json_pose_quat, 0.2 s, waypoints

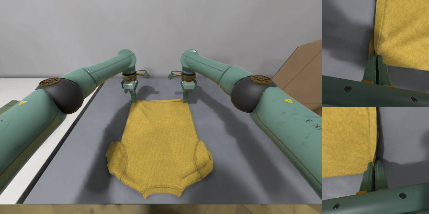R 670 -135 27, -15 -1 -99, 99 1 -15, 3. L 670 148 28, -14 -2 -99, -99 -1 14, 2. Base. Head 0 45. Camera 217 0 425, 71 0 -71, 0 -100 0
{"right": {"position": [0.670, -0.135, 0.027], "rotation": [0.050, -0.700, -0.710, 0.057], "gripper": 0.003}, "left": {"position": [0.670, 0.148, 0.028], "rotation": [0.056, 0.709, -0.701, -0.045], "gripper": 0.002}, "base": [0.000, 0.000, 0.000], "head": [-0.001, 0.786]}

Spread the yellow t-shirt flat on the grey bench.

{"right": {"position": [0.674, -0.134, 0.022], "rotation": [0.047, -0.701, -0.710, 0.057], "gripper": 0.001}, "left": {"position": [0.675, 0.148, 0.024], "rotation": [0.054, 0.710, -0.701, -0.044], "gripper": 0.000}, "head": [0.000, 0.785]}
